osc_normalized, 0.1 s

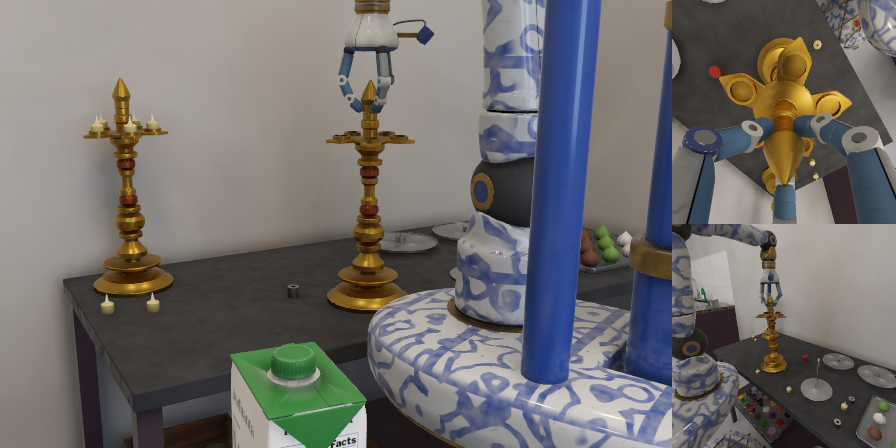R 397 -137 354, 0 1 -100, -3 100 1, 21, tips 0 -18 146, 17 8 146, -16 10 146. Base. Camera -339 850 443, 62 -75 -24, -77 -64 0

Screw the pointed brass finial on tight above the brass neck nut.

[0.000, -0.002, -0.003, 0.001, 0.001, -0.358, 0.92, 0.000, 0.000, 0.000, -0.013, -0.010, -0.003, 0.010, -0.005, -0.004, 0.000, 0.000, 0.000]
